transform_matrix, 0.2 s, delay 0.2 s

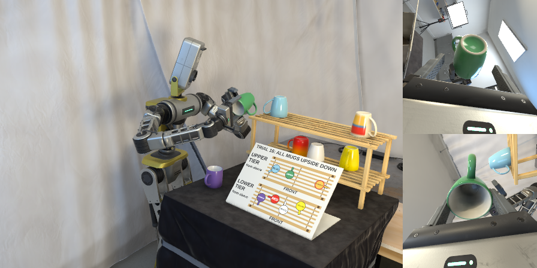R 484 -162 394, 17 93 34, -8 35 -93, 85. L 460 -90 401, 68 -72 13, -42 -24 87, 106. Base. Camera 1241 -1745 784, -49 82 -29, 85 52 3
right matrix: 0.982 -0.076 0.173 0.484 -0.136 0.355 0.925 -0.162 -0.132 -0.932 0.338 0.394; gripper: 0.085
left matrix: 0.597 -0.423 0.682 0.460 0.653 -0.237 -0.719 -0.090 0.466 0.874 0.135 0.401; gripper: 0.106
base: 0.000 0.000 0.000

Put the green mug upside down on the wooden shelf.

right matrix: 0.982 -0.075 0.173 0.484 -0.135 0.359 0.923 -0.162 -0.131 -0.930 0.343 0.394; gripper: 0.075
left matrix: 0.596 -0.425 0.681 0.491 0.653 -0.237 -0.719 -0.124 0.467 0.874 0.136 0.407
